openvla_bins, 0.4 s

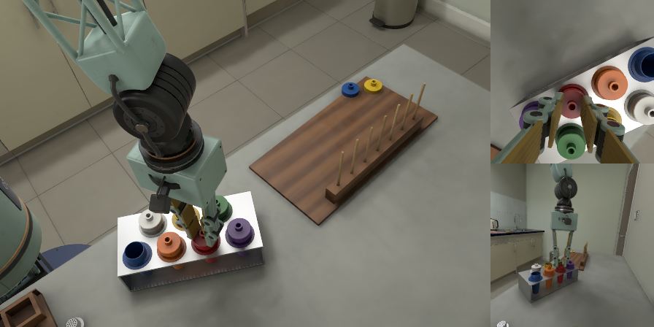R -82 124 803, 9 61 79, -91 -27 32, 29. Base. Camera 1633, -9 -61 -79

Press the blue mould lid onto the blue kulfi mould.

129 119 120 128 128 128 42 128 128 128
